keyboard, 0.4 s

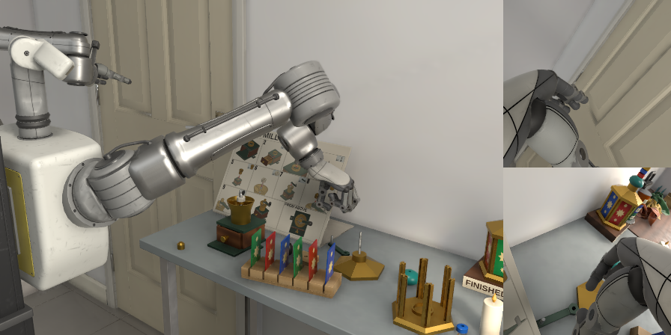R 219 569 1366, 3 99 13, 92 2 -39, 15, tips 16 28 122, 18 71 123, 7 47 80, -11 43 71. L -427 285 1784, 64 33 70, 73 2 -68, 104, tips 9 10 133, 25 -112 135, 7 -113 135, -11 -113 131. Base. Camera 690, 0 31 95, 100 0 0

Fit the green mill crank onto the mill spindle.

R> d6 f20 w1 k4 q23 l1 x1
